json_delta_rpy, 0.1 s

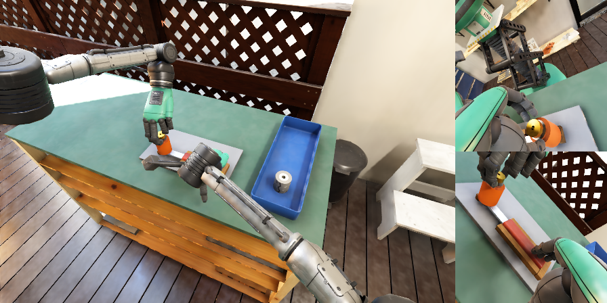R 495 165 47, 1 1 -100, 87 49 2, 96, tips 15 -12 123, 21 106 124, 4 106 125, -13 107 122, -28 104 102. L 517 357 96, -1 0 -100, 89 46 -1, 36, tips 15 -21 124, 24 -72 125, 5 -72 125, -10 -41 60, -22 -40 53. Base. Camera 235 -81 541, 56 38 -74, 56 -83 -1

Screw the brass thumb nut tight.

{"left": {"position": {"x": -0.4, "y": -0.2, "z": 0.0}, "rotation": {"roll": 0.0, "pitch": 0.0, "yaw": 5.7}, "ring": {"ring_x": 0.0, "ring_y": 0.6, "ring_z": 2.4}, "little": {"little_x": 0.0, "little_y": 0.2, "little_z": 1.5}}}
